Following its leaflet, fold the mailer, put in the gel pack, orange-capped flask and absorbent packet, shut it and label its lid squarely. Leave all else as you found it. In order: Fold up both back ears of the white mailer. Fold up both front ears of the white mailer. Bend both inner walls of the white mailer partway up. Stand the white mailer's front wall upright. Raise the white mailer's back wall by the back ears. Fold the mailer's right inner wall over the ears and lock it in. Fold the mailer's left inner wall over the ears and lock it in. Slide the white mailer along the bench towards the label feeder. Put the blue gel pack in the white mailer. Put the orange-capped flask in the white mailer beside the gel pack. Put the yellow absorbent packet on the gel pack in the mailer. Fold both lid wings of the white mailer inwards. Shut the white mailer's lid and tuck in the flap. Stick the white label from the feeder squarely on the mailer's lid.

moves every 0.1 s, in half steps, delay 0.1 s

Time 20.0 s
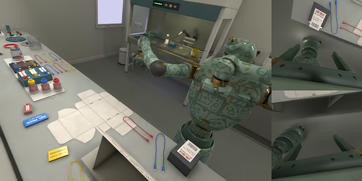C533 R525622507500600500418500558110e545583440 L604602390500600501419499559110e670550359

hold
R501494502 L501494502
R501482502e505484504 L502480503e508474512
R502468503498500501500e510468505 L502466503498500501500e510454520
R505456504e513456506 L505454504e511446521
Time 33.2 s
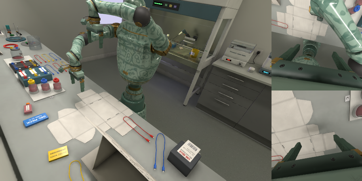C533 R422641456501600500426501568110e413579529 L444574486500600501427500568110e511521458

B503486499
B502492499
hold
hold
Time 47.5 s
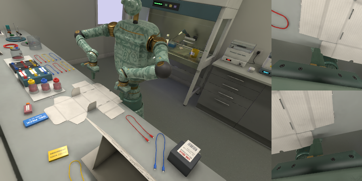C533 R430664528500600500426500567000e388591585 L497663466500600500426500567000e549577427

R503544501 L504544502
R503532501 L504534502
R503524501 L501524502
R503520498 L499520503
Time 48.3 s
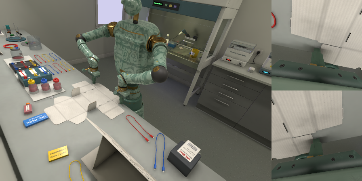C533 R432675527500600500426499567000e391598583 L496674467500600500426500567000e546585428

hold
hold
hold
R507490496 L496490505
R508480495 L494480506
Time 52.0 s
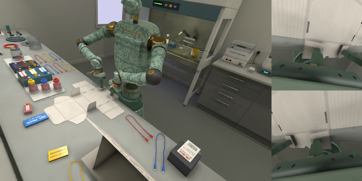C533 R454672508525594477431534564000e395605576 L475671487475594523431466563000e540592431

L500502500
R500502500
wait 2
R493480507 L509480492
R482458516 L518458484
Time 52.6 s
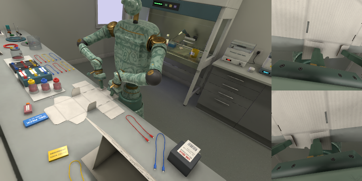C533 R454672508525594477431534563000e395605576 L475672487475594523431466563000e540593431

R473446525 L526446478
R466444532501500502500 L535444470499500498500
R447448546509500511500 L553448449491500489500
R425456558517500520500 L567458430483500480500
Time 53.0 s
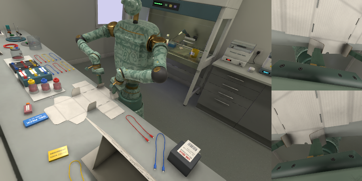C533 R448662513525594477430534564000e391597582 L480661482475594523431466563000e548585428

R408474550521500522500 L561474413480500477500e536444493
R395488537520500520500 L547490400480500477500
R389498527519500519500 L535500392483500478500
R387504521519500519500 L531504389485500481500
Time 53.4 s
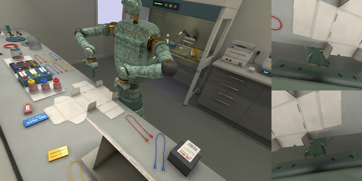C533 R429656523510599490427515567000e387587590 L492655464489599509427485567000e557573427

R392516513514500515500 L526518393489500486500
R399528506508500509500 L519530400492500491500
R416532502 L509534415
R437530498 L504530436
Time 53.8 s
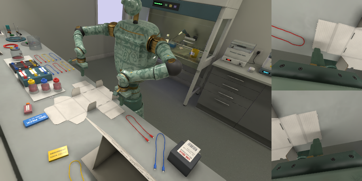C533 R406659526501600500426501567000e386584594 L497659441499600501426498567000e562572427

R466518498 L502518466
L501506490497500499500
hold
R501500502 L501498502
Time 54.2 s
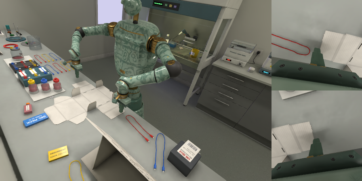C533 R397663525500600500426500567000e387585594 L498663432500600500426499567000e562574427

hold
hold
hold
R500522500 L497522499
R500544500 L494542499
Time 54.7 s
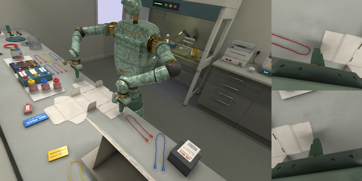C533 R397663526500600500426500567000e387585594 L498663432500600500426500567000e562574427

R502544499 L496544498500502500500
R500534500 L497534499
R503524501 L498524501
R504520500 L498518504
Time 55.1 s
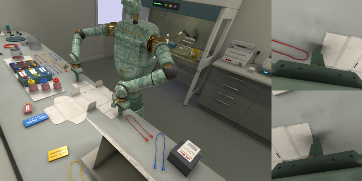C533 R397672525500600500426500567000e388590592 L497672432500600500427500568000e558579427

R507510496 L494510506
R509502492 L491502508
R507498493500502500500 L493498507
hold
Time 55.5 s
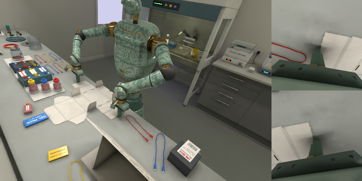C533 R398675525500600500426500567000e388591591 L496674433500600500426500568000e556580427

hold
hold
hold
R507488496 L496488505
R508476495 L496478505
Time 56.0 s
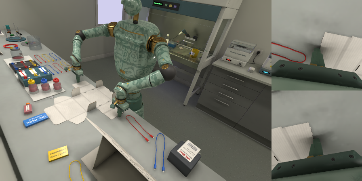C533 R398675525499600501427499568000e388591590 L496674433500600499427501568000e556580427

R510468493 L493468507
R511464491 L492464510e501476497
R514464489 L489464512
R516464487 L485464514
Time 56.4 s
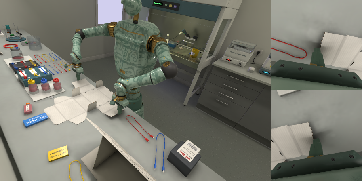C533 R399668524499600501427499568000e387589591 L495668433501600499427501568000e557577427

R517466486 L482466516
R518470484 L482470516
R512482490 L489480512
hold
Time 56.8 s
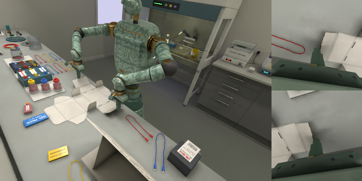C533 R402662521499600501427499568000e387586589 L492661436500600499427501568000e556573426

R505498497
hold
hold
hold
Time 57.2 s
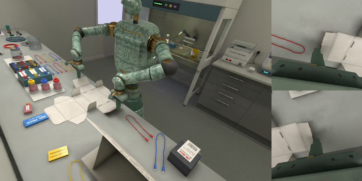C533 R402661521500600501427499568000e386585589 L492661436500600500427500568000e556572426

R492520510 L509520492
R481542519 L521540481
R483546518 L521546481
R487540513 L516542487
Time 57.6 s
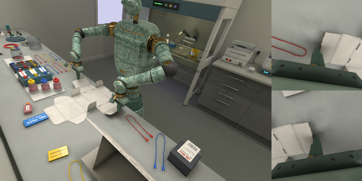C533 R399667524500600500427500568000e387587591 L495666433500600500427500568000e557575427

R493534507e503508501 L508534495
R498526501 L502526499
R505508497 L496508505
R508490495497500499500 L493490507501500502500
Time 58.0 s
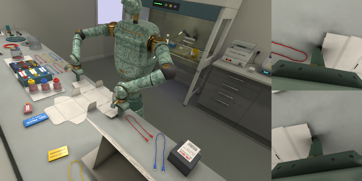C533 R398674524500600500427500568000e388590591 L496673432500600500427500568000e557579427

R511468491490500492500 L490468511509500511500
R517450486483500480500 L485450517517500520500
R528438477475500473500 L473438525525500527500
R538436466472500471500 L464436533528500529500
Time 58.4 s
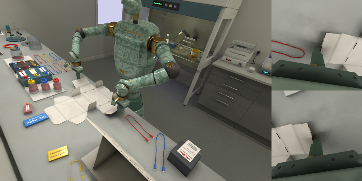C533 R401666522509599491427513567000e387588594 L493665435490599509427487567000e561577427

R547444458475500473500 L455444541525500527500
R551454453481500479500 L449454547519500521500
R552466452489500486500 L448466548513500513500
R545476459 L455476541
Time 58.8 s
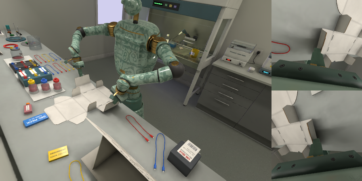C533 R411654513526593476432536564000e387586597 L484654444473593524432464563000e566575428

R509496492 L491496508
R472516527501500502500 L530514473499498498500e524498504
R456528545505500508500 L548528460493498493500e527498504
R453534545511500514500 L548536460487500487500e511500502
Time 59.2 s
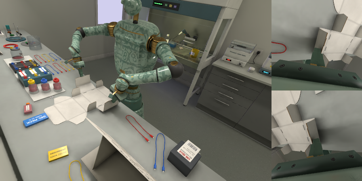C533 R410655513526593476432536564000e387586596 L484654443473593525431464563000e565575428

R457544540519500519500 L544546462483502480500
R462548534522500524500 L537546464478500476500
R464532533521500525500 L536530467478500476500
R467510531517500520500 L534510468483500480500
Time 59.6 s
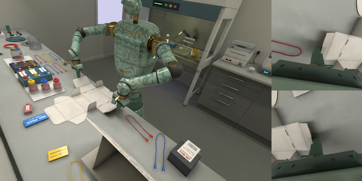C533 R401664522512599489428516567000e388587597 L493664435487599511428483567000e564576428

R480500520510500512500 L523500480488500489500
R493498507 L508500495
hold
hold
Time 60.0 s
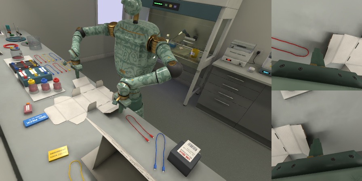C533 R398665525504600495427507568000e387586596 L497664432494600505427493568000e563575428

R512452490503500501500 L493460507497530499500
R529412474505500504517 L488422518493562500530
R552424455506500506500 L485426539490572499500
R572456434507500507524 L480450561490574499540
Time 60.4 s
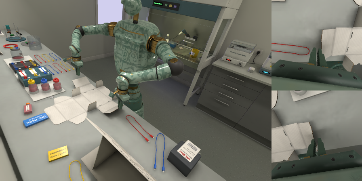C533 R402653521502600497427504568017e386582594 L495654434495600502450496586021e564571427

R581478423507500507500e505490382 L475472578490574499540
R585490421505500504529e515490380 L474486588492574498540
R586500423502500503500 L474498593492572498524
R589510424498500501529 L473506594490572499518
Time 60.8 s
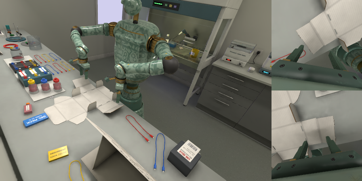C533 R419649505498600502427497568062e387580571 L490649452496600497504504600094e556569426

R590516422 L472514592490574499500
R587522425499500498520 L470520586491572501506e411514510
R575542435 L474536574493560500500e420526513
R560562449 L480552558494546499500
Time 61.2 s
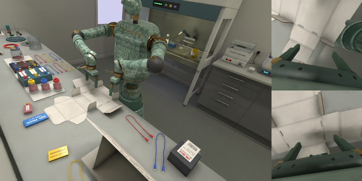C533 R438654488498600502427497568110e397582548 L484653471493599492555511583110e538572427

R534574471 L490556533497526499500
R511570491 L498550511
R500544500 L501530502
R499516503
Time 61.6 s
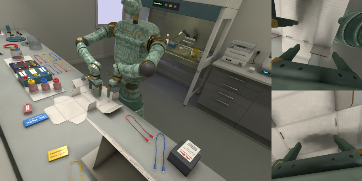C533 R445668483498600502427497568110e406592539 L482664477492599491568512573110e528581431

hold
L501500502
hold
hold
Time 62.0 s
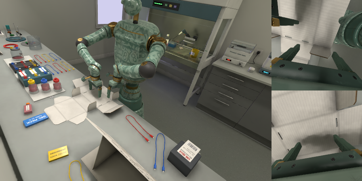C533 R445669483498600502427498568110e406594540 L482665477492599491567512573110e529582431

hold
R501516502 L502500499
R501532502
R501532502 L498500497
R501524502 L497498495
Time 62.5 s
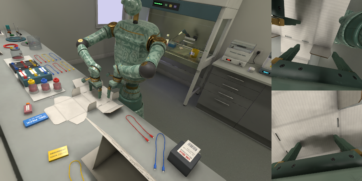C533 R445673483498600502427498568110e407596540 L482665477492599491567512573110e529582431

R501520502501500502500 L493498493
R499524503 L491498489
R499524503 L491494489
L491488487
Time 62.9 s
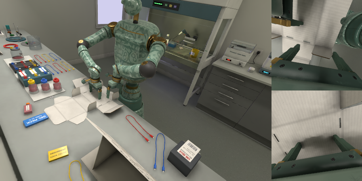C533 R445674483500600499427500568109e407598541 L481664476492599491567512573110e529581431

L487484484
L484480479
L479476475
L476474470
